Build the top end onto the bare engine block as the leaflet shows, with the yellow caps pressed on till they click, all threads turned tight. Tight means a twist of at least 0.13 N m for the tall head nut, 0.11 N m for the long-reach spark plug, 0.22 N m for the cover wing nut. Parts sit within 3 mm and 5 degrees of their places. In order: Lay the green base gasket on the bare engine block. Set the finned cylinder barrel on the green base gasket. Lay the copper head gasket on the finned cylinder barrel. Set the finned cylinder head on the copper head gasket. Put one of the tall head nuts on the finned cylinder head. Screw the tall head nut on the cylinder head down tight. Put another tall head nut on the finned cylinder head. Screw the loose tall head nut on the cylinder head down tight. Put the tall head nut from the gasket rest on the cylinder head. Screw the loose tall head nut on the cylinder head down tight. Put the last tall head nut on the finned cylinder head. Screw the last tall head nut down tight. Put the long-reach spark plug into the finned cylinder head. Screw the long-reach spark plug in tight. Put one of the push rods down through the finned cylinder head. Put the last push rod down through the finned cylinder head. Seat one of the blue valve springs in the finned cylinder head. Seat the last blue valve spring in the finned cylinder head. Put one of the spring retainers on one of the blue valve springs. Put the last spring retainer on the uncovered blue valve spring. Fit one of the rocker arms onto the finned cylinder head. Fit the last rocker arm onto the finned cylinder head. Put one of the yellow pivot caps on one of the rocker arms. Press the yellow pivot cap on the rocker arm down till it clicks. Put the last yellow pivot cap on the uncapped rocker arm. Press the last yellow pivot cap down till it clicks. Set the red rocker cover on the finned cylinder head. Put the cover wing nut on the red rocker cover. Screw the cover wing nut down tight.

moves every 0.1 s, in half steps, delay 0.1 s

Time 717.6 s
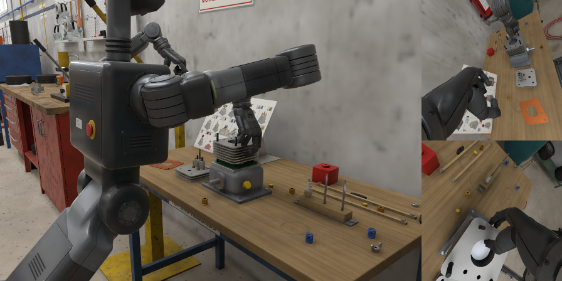C514 R527576537476592530555538426030t515528624i524572625m505573625r490543556l478542551e552507471 L463528619500600500408500540021t517478606i517428607m506456574r490459566l478461560e381521611

hold
R501488496
Rt502531487i497480494m501481492
Rt500524491i497484496m501484494
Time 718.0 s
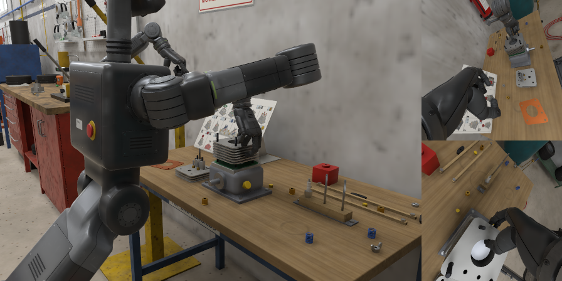C514 R527576537476592530555539426030t515528624i524572625m506573625r490543556l478542551e552507470 L463528619500600500408500540021t517478606i517428607m506456574r490459566l478461560e382522611

Rt500520493i498486496m501487495
Rt499517495i498488497m500489496
Rt499515496i499489498m500490497
Rt499514496
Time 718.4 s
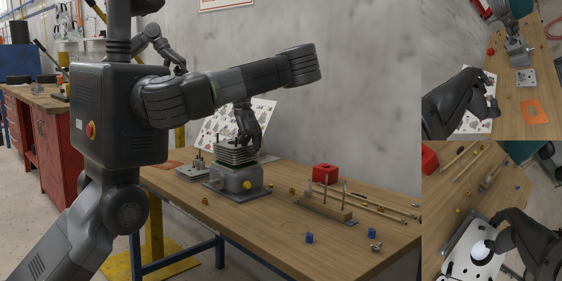C514 R527576537476592530555539426031t514527624i523573625m508573625r490543556l478542551e552507470 L463528619500600500408500540021t517478606i517428607m506456574r490459566l478461560e382522611

Rt500513496i499490498m499490497
R497494498502500501500t501511497m499491497
R494506501498500499500t503505499i500492499m498493499
Rt502503500
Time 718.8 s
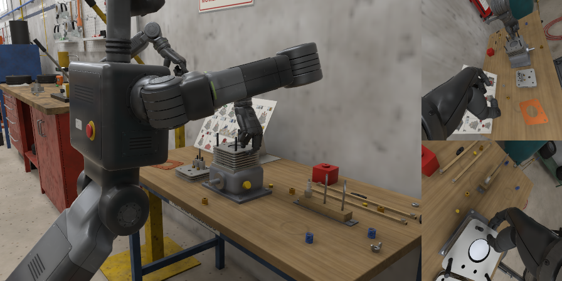C514 R528575536475592531555540426016t514539621i523569625m508569624r490543556l478542551e552506469 L463528618500600500408500540021t517478606i517428607m506456574r490459566l478461560e382522611

Rt502501500i500494499m499495499
Rt501498501i500496499m500496500r500500501
R495506504t501493502i500499500m499500500r500499502l500499501
Rt500483503i500506500m500506501r500499504l501498505
Rt500478503i500510501m500510501r500498508l500499505
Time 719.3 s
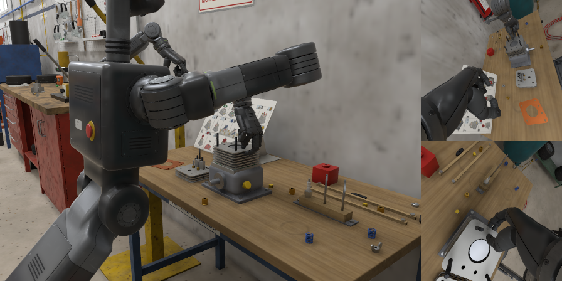C514 R528575536476592531555539426017t515538622i523569625m507569625r490542557l478541551e552506470 L463528619500600500408500540021t517478606i517428607m506456574r490459566l478461560e382522611

Rt499482501i500509500m500509500r500499505l501499504
Ri500506500m500506500r500500502
Ri500502500m500502500r500500502l501500502
Rt500498500l500500502
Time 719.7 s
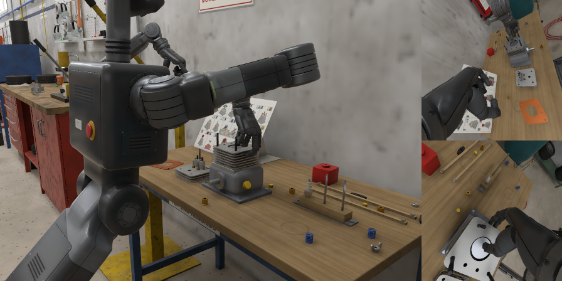C514 R527576537476592530555539426050t515515624i523580626m506580625r490541563l478540556e552507471 L463528619500600500408500539021t517478606i517428607m506456574r490459566l478461560e382522611

Ri500499500m500499500r500500502
Rr500500502l500500502
hold
hold
Rl501499501
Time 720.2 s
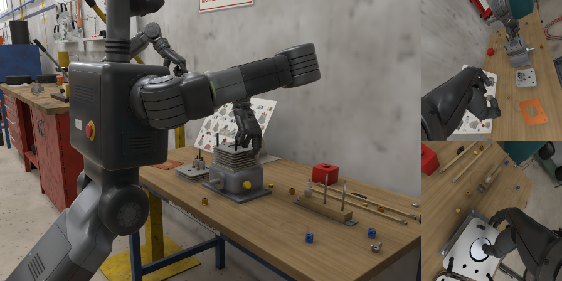C514 R527576537476592530555539426051t515514624i523580626m506580625r490541566l478540559e552507471 L463528619500600500408500540021t517478606i517428607m506456574r490459566l478461560e382522611

Le504506501
Le512516504
Le518524506
Le522528507
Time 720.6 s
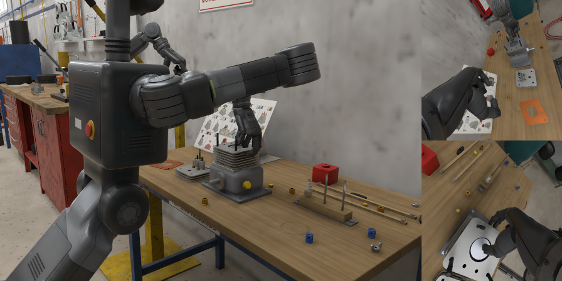C514 R527576537476592530555539426051t515514624i523580626m506580625r490541566l479539560e552506471 L463528619500600500408500540021t517478606i517428607m506456574r490459566l478461560e383523612

Le521528506
Le524530505
Le531534506
Le538538506
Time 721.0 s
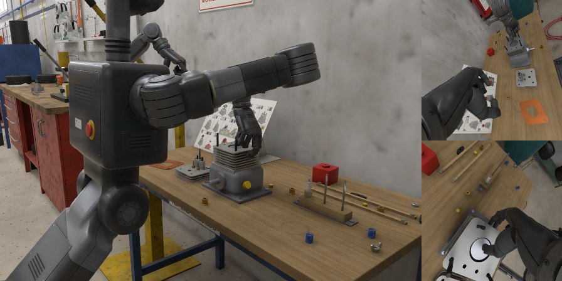C514 R527576537476592530555539426051t515514624i523580626m506580625r490541566l479539560e552507471 L463528619500600500408500539021t517478606i517428607m506456574r490459566l478461560e387529613

Le539538504
Le545538504
Le539530502
hold
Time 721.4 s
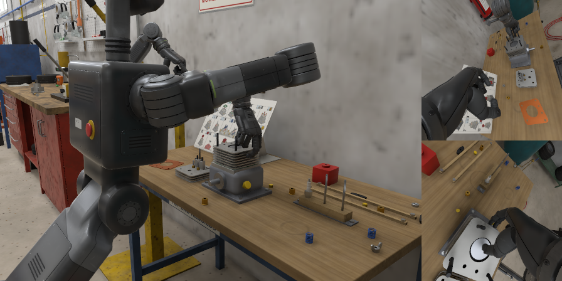C514 R527576537476592530555539426051t515514624i523580626m506580625r490541566l479539560e552507471 L463528619500600500408500539021t517478606i517428607m506456574r490459566l478461560e395537614

hold
R498494496 L498504496502496501500t499501500i499499500
R500476497 L496542502500478500500i499498500e444510488
R500456497 L491582508500456500500
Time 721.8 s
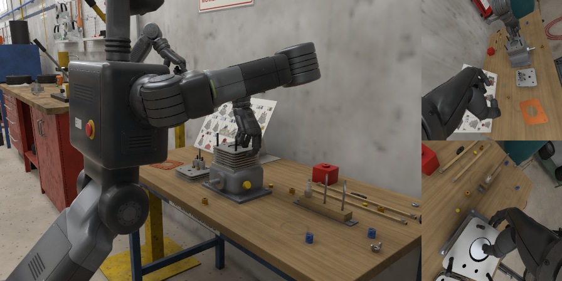C514 R527576537476592530555539426051t515514624i523580626m506580625r490541566l479539560e552506471 L463529619500600500407500537022t517479606i517428607m506456574r490459566l478461560e397539614

R500448497 L487598510500448500500
R498450496 L488590509501450498500
R508450489498494499500 L494586508501454498500e426514465
R522446471497484498500 L496588509500454500500e460546467
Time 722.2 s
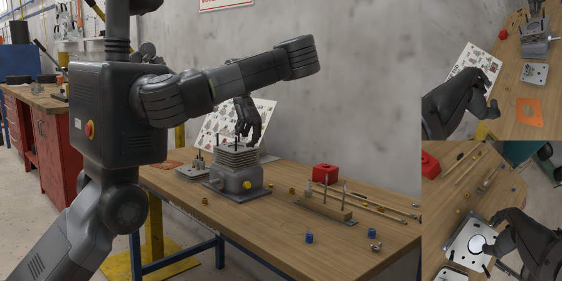C514 R527566537476592530555539426051t515514624i523580626m506580625r490541566l479539560e551502469 L461548622500600500400500503023t516479606i516426607m506456574r490459566l478461560e377541608

R534442455494476495500 L493594510500450500500e474566465
R546446439493466492500e500458437 L490600510502446501500e474570461
R552452427493458490500e497454420 L490606510502444501500
R555454419491454488500e497466413 L489610512500444500500
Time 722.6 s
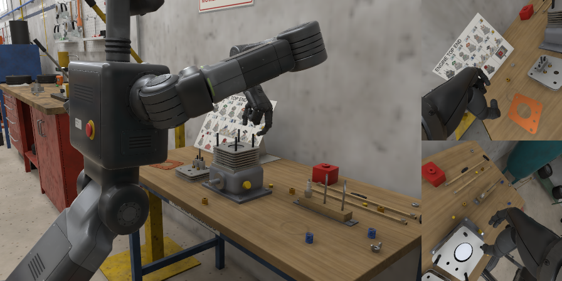C514 R534555527475594522570533437051t515514624i523580626m506579625r490541566l479539560e551496460 L460568624500600500405500468023t516479606i516426607m506456574r490459566l478461560e369552600

R557458418491454488500e498482409 L489610512500444500500
R558460419492452487500e489476402 L489610512500442503500
R558456419495452486500e485484394 L492608511500444503500
R557456418495452486500e484500391 L493602510502452501500
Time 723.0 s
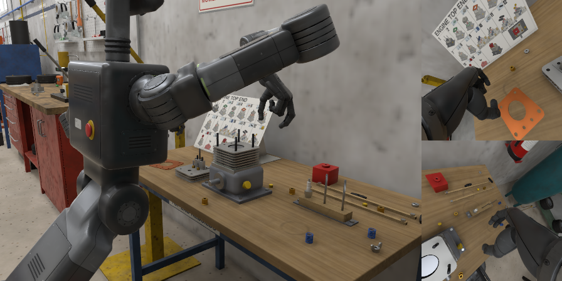C514 R546547510478597509590524463051t515514624i523580626m506579625r490541566l479539560e550490441 L457591627500600500426500433023t516479606i516426607m506456574r490459566l478461560e367565592

R557458418495452486500 L494588508502462501500
R557458418496452485500 L496568505502476501500
R558460416499452484500 L499550502
R558458416501452486500 L500526500
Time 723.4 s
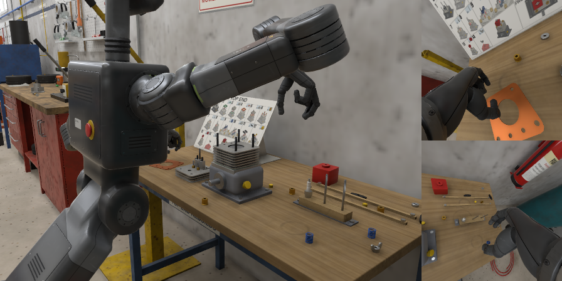C514 R558538493486599501599514494051t515514624i523580626m506579625r490541566l479539560e547493418 L456608629500600500443500418023t516479606i516426607m506456574r490459566l478461560e369575584

R557460418501454486500
R551462426501458486500
R544468435501462488500 L500498500500500500500
R536474449502470491500
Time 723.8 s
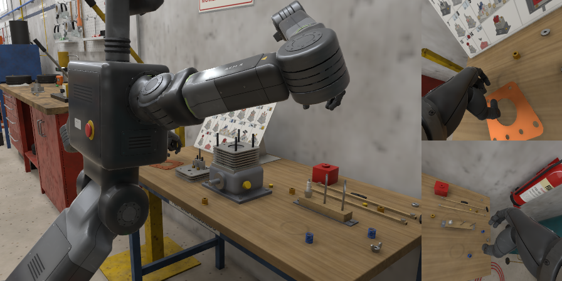C514 R569530477496600499597504525051t515514624i523580626m506579625r490541566l479539560e540504398 L456610628500600500443500418023t516479606i516426607m506456574r490459566l478461560e369576583

R525482464502478494500 L500500500
R513490482
hold
hold
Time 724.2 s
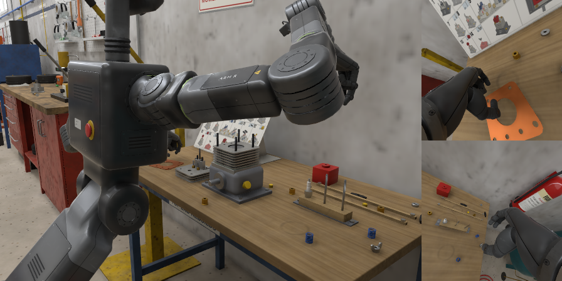C514 R574527470499600500593500537051t515514624i523580626m506579625r490541566l479539560e536511391 L456610628500600500443500418023t516479606i516426607m506456574r490459566l478461560e369577583

R500498503
hold
hold
L499500504
hold
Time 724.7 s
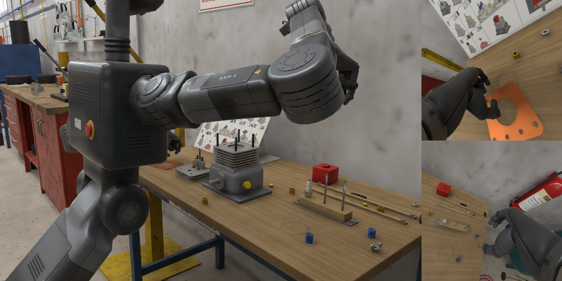C514 R574527471499600500593501537051t515514624i523580626m506579625r490541566l479539560e536510391 L456610628500600500443500418023t516479606i516426607m506456574r490459566l478461560e369577583

hold
L502500501
hold
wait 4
L500516497
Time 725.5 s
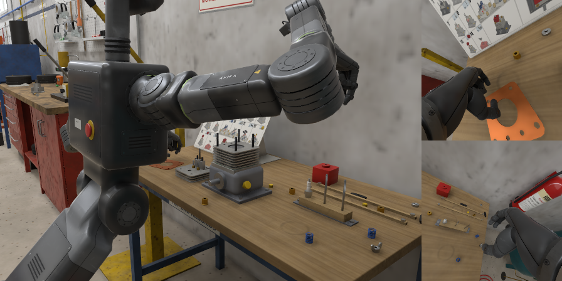C514 R574527471499600500593501537051t515514624i523580626m506579625r490541566l479539560e536510391 L456610629500600500443500418023t516479606i516426607m506456574r490459566l478461560e369577583

L499532494
L499538494
L500530497
L498518499
